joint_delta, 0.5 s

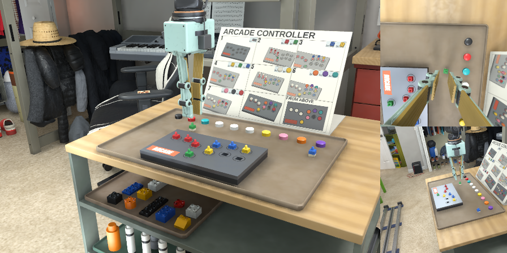R joints -18 57 83 0 41 -65, 882 282 79, -2 -1 -100, 99 -12 -2, 27. Torso joints 150. Camera 35 -286 418, 77 53 -36, 55 -83 -4

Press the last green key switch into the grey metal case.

R499508500505479505500
